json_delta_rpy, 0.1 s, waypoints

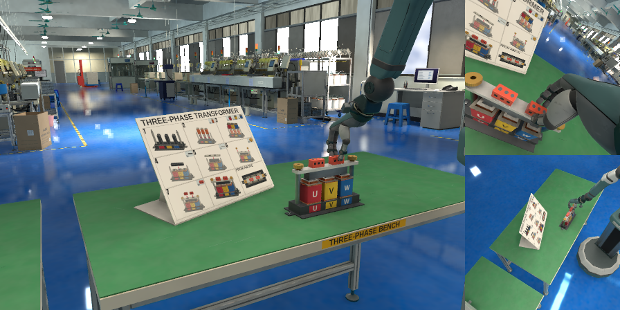R 258 -434 158, 14 3 -99, 20 -98 0, 23, tips 13 27 124, 21 64 126, 2 66 125. Base. Camera 689 616 416, -11 -97 -23, -99 11 -1

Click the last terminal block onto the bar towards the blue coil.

{"arm": {"position": {"x": -4.0, "y": 0.6, "z": 25.4}, "rotation": {"roll": 0.0, "pitch": -0.1, "yaw": 0.0}, "grip": 0.49, "thumb": {"thumb_x": 1.0, "thumb_y": -10.0, "thumb_z": 0.0}, "index": {"index_x": 2.0, "index_y": 13.0, "index_z": 0.0}, "middle": {"middle_x": 3.0, "middle_y": 12.0, "middle_z": 0.0}}, "base": {"forward": 0.7, "left": 0.0, "turn_left": -0.1}}
